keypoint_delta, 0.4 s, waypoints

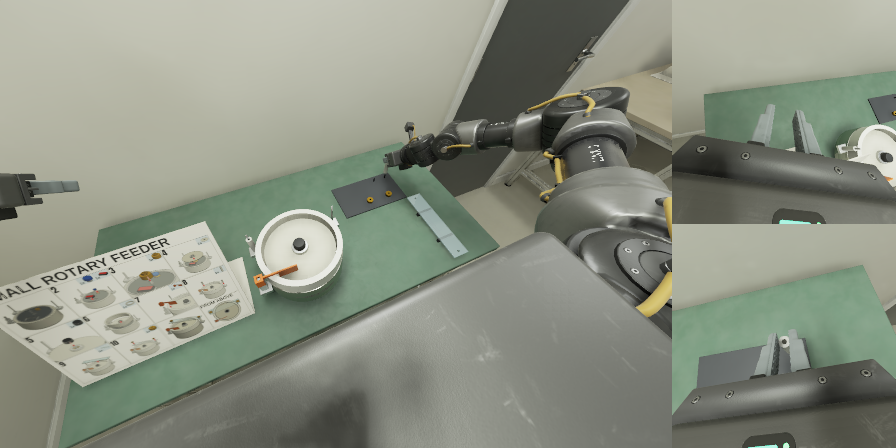R 200 569 676, -30 70 65, 91 0 41, 15. L -517 309 291, -1 68 73, 100 0 1, 27. Base. Camera 1477, 0 83 56, 100 0 0

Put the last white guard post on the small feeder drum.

R449412419466499465431498465 L500500499 B500500500
